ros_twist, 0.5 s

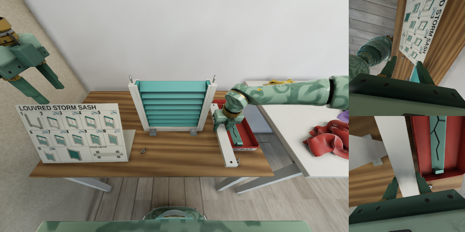R 483 -230 839, 1 0 -100, 0 -100 0, 45. L 415 335 1122, 0 0 -100, 100 0 0, 53. Base. Head 0 50. Camera 163 0 1320, 64 0 -77, 0 -100 0

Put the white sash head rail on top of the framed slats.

right_twist: {linear: {x: -0.016, y: -0.029, z: 0.239}, angular: {x: 0.00, y: 0.00, z: 0.00}}
right_gripper: {position: 0.035}
left_twist: {linear: {x: 0.000, y: 0.000, z: 0.000}, angular: {x: 0.00, y: 0.00, z: 0.00}}
left_gripper: {position: 0.053}
cmd_vel: {linear: {x: 0.000, y: 0.000}, angular: {z: 0.000}}
head: {pan: 0.00, tilt: 0.00}
